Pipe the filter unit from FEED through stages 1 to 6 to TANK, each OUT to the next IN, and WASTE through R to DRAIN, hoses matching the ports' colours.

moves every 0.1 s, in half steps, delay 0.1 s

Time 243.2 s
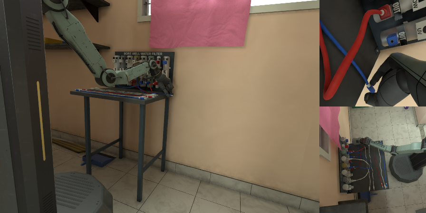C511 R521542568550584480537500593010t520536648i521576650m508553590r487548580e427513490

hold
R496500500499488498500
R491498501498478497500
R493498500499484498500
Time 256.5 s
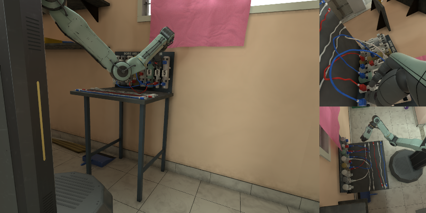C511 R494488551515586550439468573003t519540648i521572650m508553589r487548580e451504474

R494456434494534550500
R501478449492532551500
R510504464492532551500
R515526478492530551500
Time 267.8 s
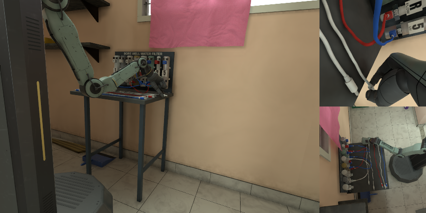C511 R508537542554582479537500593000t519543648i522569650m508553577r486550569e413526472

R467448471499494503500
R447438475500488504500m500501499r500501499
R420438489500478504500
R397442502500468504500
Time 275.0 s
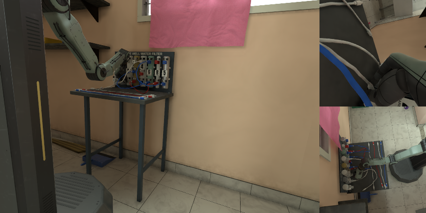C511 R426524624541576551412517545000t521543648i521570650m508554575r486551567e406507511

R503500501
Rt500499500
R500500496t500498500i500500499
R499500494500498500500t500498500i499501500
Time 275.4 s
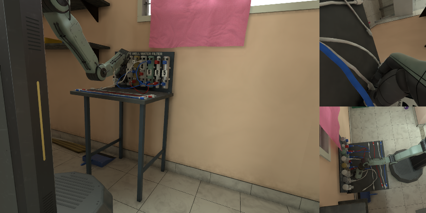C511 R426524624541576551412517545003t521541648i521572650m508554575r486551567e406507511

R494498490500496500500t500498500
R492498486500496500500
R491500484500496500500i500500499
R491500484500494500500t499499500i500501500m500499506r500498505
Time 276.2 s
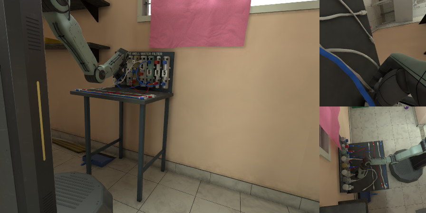C511 R423524619538575554410517540007t520538648i521575650m508553584r487548576e406510507

Rm500500503r500501503
Rm500500503
R500498500t500502500i500499500m500499504r500500501
R501496497t500504500i500497500
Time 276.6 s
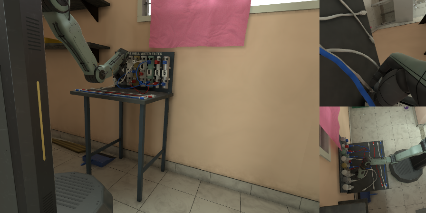C511 R423524619538575554410517540007t520538648i521575650m508553588r487549579e406510508

hold
Rt499503500i500497500
R501500502t499503500i500496500
R502500503t499503500
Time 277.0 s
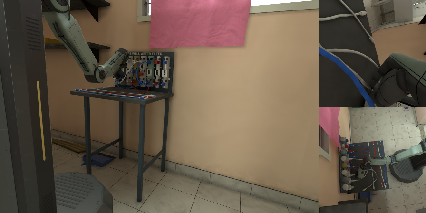C511 R424523619538575554410517540001t519542648i521571650m508552590r487548579e406510508

Rt500499500i500496500
R500500504i500496500
R501498506i500496500
R502498508t500501500i500499500
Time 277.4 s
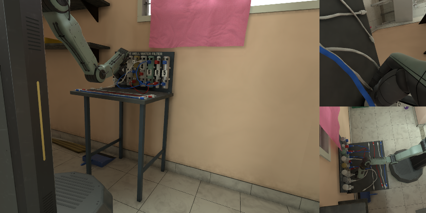C511 R424523620538576553410517540000t520541649i522567650m508552590r487548579e406509508

R506498510t501511497i502492497m500500498r500500499
R508498514t502523492i504482492m500499496r500500497
R507498517t502533486i505471485r500500496
R509500520t501529488i503473487m500500496
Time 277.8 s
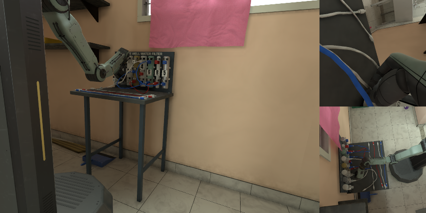C511 R424523621538576553410517539000t522543648i525565650m508551586r487548577e407508510

R509500520t500527490i502476489m500500496r500500497
Rt501527489i503475488m500500496r500500497
Rt501528489i503473487m500500496r500500497
Rt501529488i505472486m500500496r500501497
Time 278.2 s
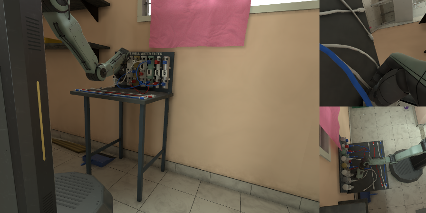C511 R424523622538576553410517539000t522544648i522565650m508552582r487548573e407507510

Rt501530487i505471486m500500496r500501497
Rt501531487i505470485m500501497r500501497
R508498509
R503500501m500501498r500501498
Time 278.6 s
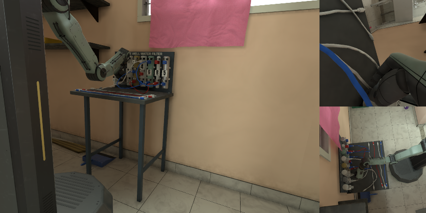C511 R424523622538576553410517539000t522544648i523565650m508553577r487550569e407507510

R500502496
R498502492
R495500491t502531487m500501499r500501499
R495500491
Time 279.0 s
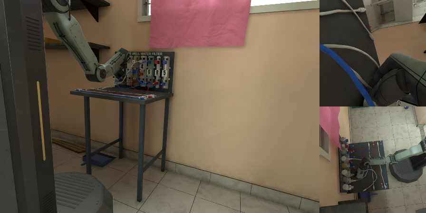C511 R424523621538575554410517540000t520545648i523566650m508553576r486551568e406509509

hold
hold
hold
hold
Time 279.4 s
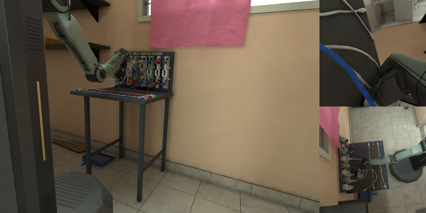C511 R424523621538575553410517540000t518545648i523565650m508554575r486551567e406509509

hold
Ri505469485
Rt505527489i505473487m500500502r500500501
R494498494t503514495i502487494r500498506
R495498491t502500499i499502499m500497509r500500508
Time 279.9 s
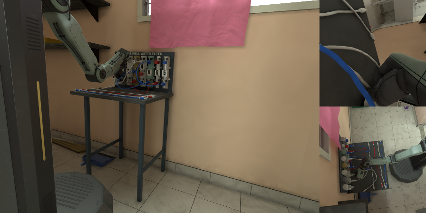C511 R424524621538575553410517540000t517544648i522565650m508554577r487551569e406509509

R495496491t502496501i499507501m500499507r500498510
R491490489i499507501
R489484485t501497501m500500503r500498504
R486478476i500501500m500500503
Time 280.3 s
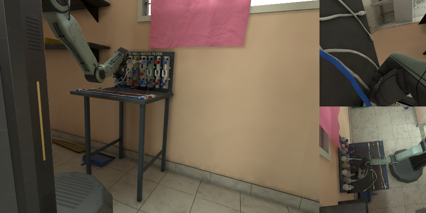C511 R422522619538575554410517540003t519541649i521572650m508553584r487548579e405510508

R479468464
R471460450503500501500t500501500m500500503
R466458441504500502500m500500503
R466452441504500502500
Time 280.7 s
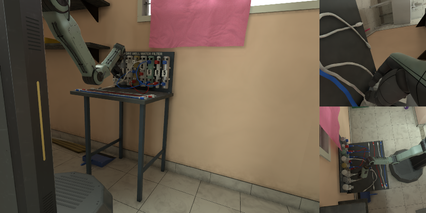C511 R417513608538574555410516540002t519541649i521572650m508552588r487548580e403514503

R466446446503500501500
R462442450503498501500
R455448459503496501500
R443486485498486501500t500499500
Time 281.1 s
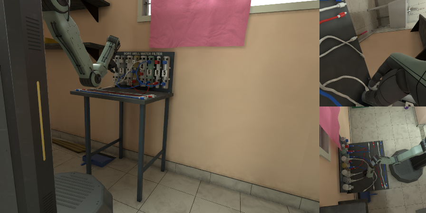C511 R408501598536573558409514539002t519541649i521572650m508552589r487548580e401516501

R426530512494474501500
R423558531494468501500
R425566538494468501500
R428568539495470503500
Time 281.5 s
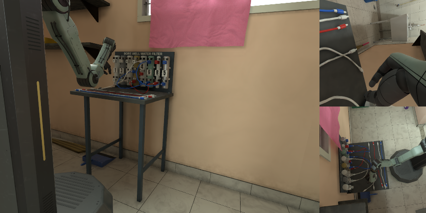C511 R392512603524576561403515518003t519540649i521572650m508552589r487548580e396516502

R425570538496470505500
R425572538496470505500
R433566536498472504500
R459540521499482503500
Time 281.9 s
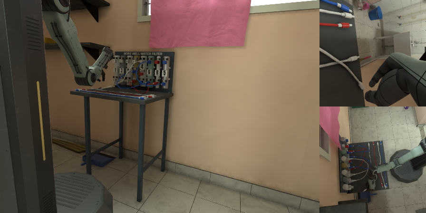C511 R375527612508578562401513496003t519540649i521572650m508552589r487548580e392514505

R486512508
hold
hold
hold
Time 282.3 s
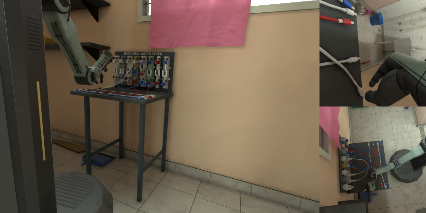C511 R373529613506578562401512494003t519540649i521572650m508552589r487548580e391514506

hold
R500522504t500502500i500499500
R499544510500498500500t501510497i501491497m500500499r500500499
R498548508t500502500i500498500m500500501r500501500
R500536504t501506498i501495498m499500500
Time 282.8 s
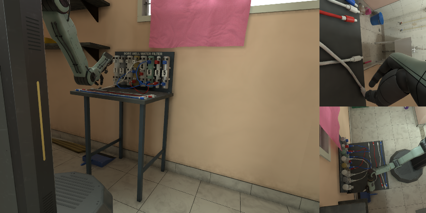C511 R373535614505578562401512493000t520546648i522567649m508552589r487548579e391515505

R500522507t501515495i502486495m500500497r500501497
R497508515500498500500t500499500i500501500m500501500r500499500
R492502530500490500500t500501500i500499500m500500499r500499500
R486506543500480500500m500500499r500500499
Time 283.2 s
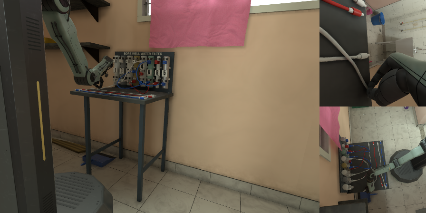C511 R373538617504578562401512491000t519548647i522565649m508553588r487548578e391512508

R481508548500474500500
R481510548500472500500m500500498
R485510539498478501500r500500499
R488504528500484500500m500500498r500500499
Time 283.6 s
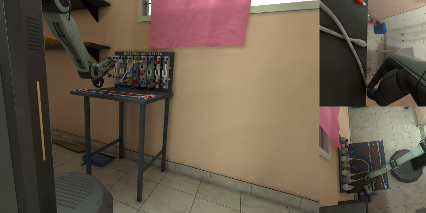C511 R368540627492578562405512473000t519548647i522565649m508553586r487549577e392501520

R494498517500490500500r500500498
R497496511500494500500t500495502i499504502m500500503r500500504
R499498505m500500503
Rt500496501
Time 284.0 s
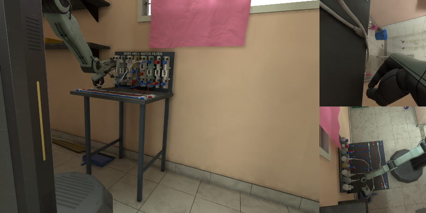C511 R367540630488578561407512466000t520546648i522567650m508553587r487549578e392496525

Rt500499500m500500502r500500501
hold
hold
hold
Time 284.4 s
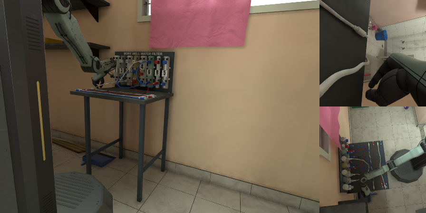C511 R367540630488578561407512466000t519544649i521569651m508553589r487549580e392496524

hold
hold
hold
hold
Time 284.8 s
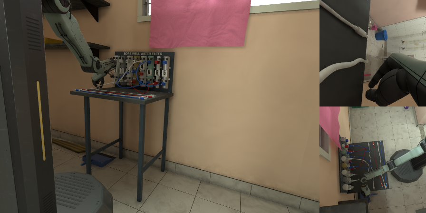C511 R367540630488578561407512466000t519544649i521569651m508553589r487549580e392496524

Rt500499500i500501500
R499498503t500495500i500504500
R496500514494500497500t500492500i499508500
R491502524485498495500
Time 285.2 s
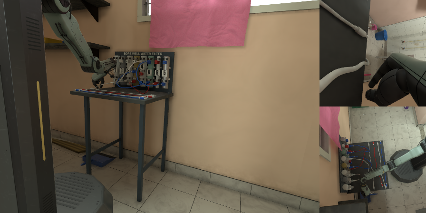C511 R367540631488579560407512466002t519541649i521571651m508553589r487549580e392493526

R491504524485498495500
R494508513488500495500
R499510503491500496500
hold
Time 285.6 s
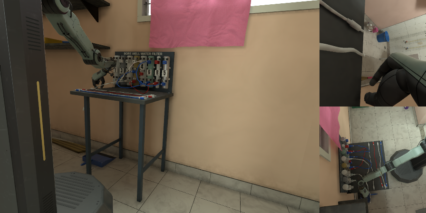C511 R365542634491585552407512464010t519536649i521577651m508553590r487549580e391480535

R500502500
hold
hold
hold
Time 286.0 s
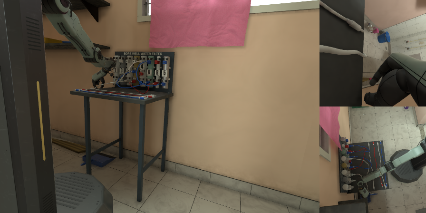C511 R365543634491586551408512464010t519536649i521577651m508553590r487549580e391480535

hold
hold
hold
hold
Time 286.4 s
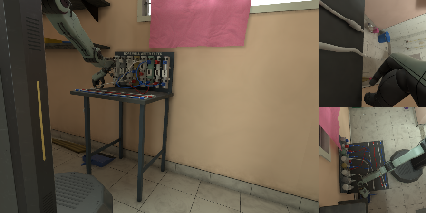C511 R365543634491586551408512464010t519536649i521577651m508553590r487549580e391480535

hold
hold
hold
hold
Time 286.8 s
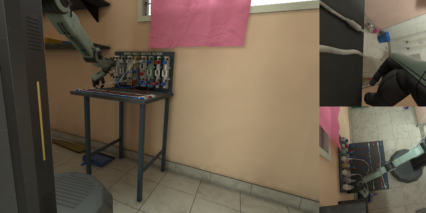C511 R365543634491586551408512464010t519536649i521577651m508553590r487549580e391480535

hold
hold
hold
hold
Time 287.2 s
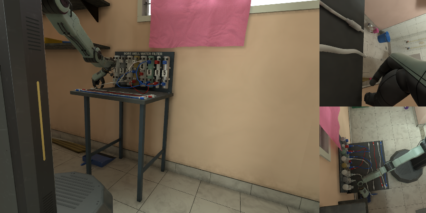C511 R365543634491586551408512464010t519536649i521577651m508553590r487549580e391480535

hold
hold
hold
hold
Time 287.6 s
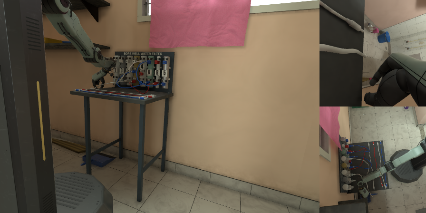C511 R365543634491586551408512464010t519536649i521577651m508553590r487549580e391480535

hold
hold
hold
hold
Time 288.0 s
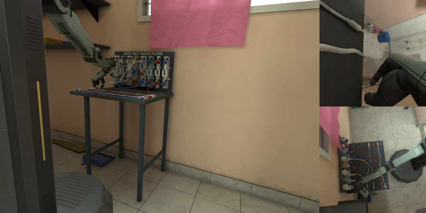C511 R365543634491586551408512464010t519536649i521577651m508553590r487549580e391480535

hold
hold
hold
hold
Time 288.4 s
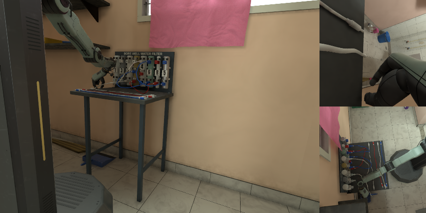C511 R365543634491586551408512464010t519536649i521577651m508553590r487549580e391480535

hold
R497478499
R491458496498500497500t500499500
R477458483497504490500
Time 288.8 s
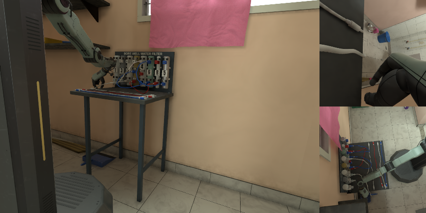C511 R365539634492586551408512464010t519536649i521577651m508553590r487549580e390481534

R462470474494508485500
R453476467493510481500
R455474466493512481500
R457472458496516481500
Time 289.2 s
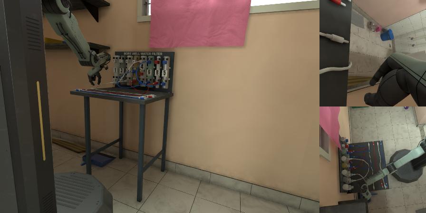C511 R357532628505588548408522469011t519535649i521577651m508553590r487549580e382489530

R459470450499518482500
R461472444499520482500
R461470440499524482500
R459468433502528483500
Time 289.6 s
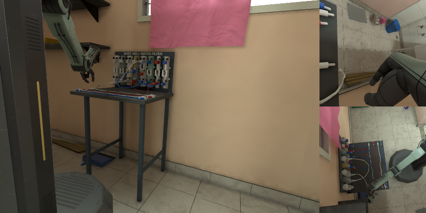C511 R349526617523586545408534482011t519535649i521577651m508553590r487549580e372498522

R459464429504532484500
R455464426506542487500
R451468427510552490500
R450478437512556493500
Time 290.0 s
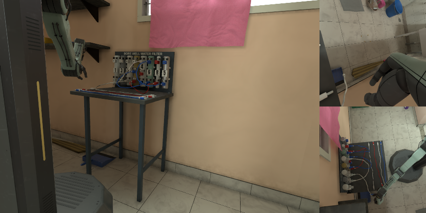C511 R341518601544581539411544510011t519535649i521577651m508553590r487549580e362506512

R453488451514558496500
R461498469516558500500
R468506481517558502500
R473518493517558502500
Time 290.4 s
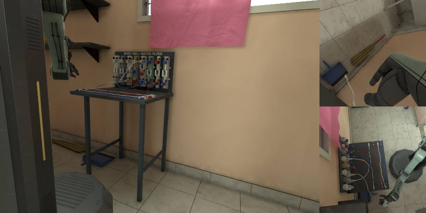C511 R332515591559577525425541552011t519535649i521577651m508553590r487549580e353509504

R477526504519556501500
R483538519522554499500
R488552532528552496500
R493560541528544493500
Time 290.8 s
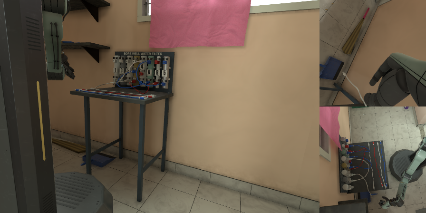C511 R328522593567574509455531584011t519535649i521577651m508553590r487549580e347508502

R496562546527534491500
R497560548527528491500
R498560545526520492500
R501558541526512492500
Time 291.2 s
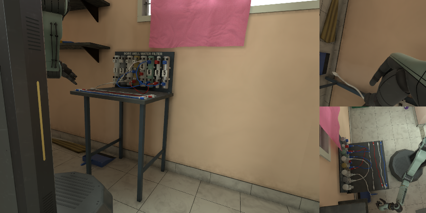C511 R328535602573568504481514597011t519535649i521577651m508553590r487549580e343505503

R501554538527508494500
R500552537525506495500
R501536525517504497500
R500516512
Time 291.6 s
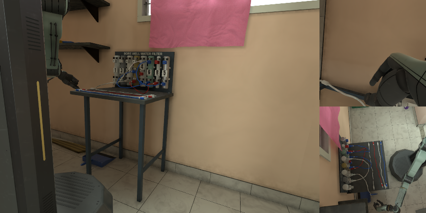C511 R328546611577563510489498599011t519535649i521577651m508553590r487549580e340502506

R501504502
hold
hold
hold
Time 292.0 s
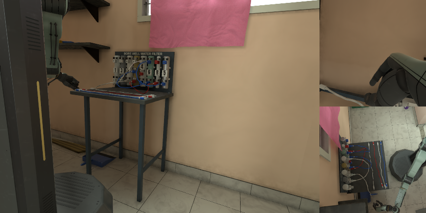C511 R328547611577563511489496599011t519535649i521577651m508553590r487549580e340502505

hold
R501500502
hold
hold
hold
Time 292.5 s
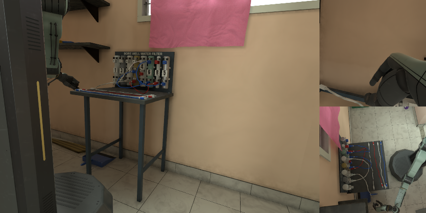C511 R328547611577563511489496599011t519535649i521577651m508553590r487549580e340502506

R500502500
R500512500e498510501
R500526500e500526500
R502540499e500538500
R500548500e498538501
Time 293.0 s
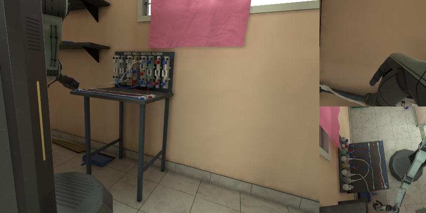C511 R328552611577563511489496599011t519535649i521577651m508553590r487549580e340506506

R500548500e499538503
R500540500e498538501
R500534500e500538500
R500534500e500538500
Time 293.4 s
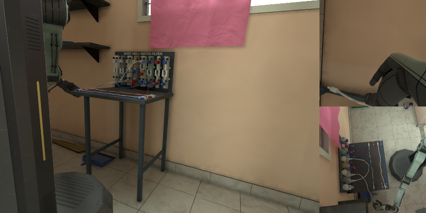C511 R328562611577563511489496599011t519535649i521577651m508553590r487549580e340515506

R502536499e500538500
R502536499e500536500
R500534500e498536501
R500536500e498538501
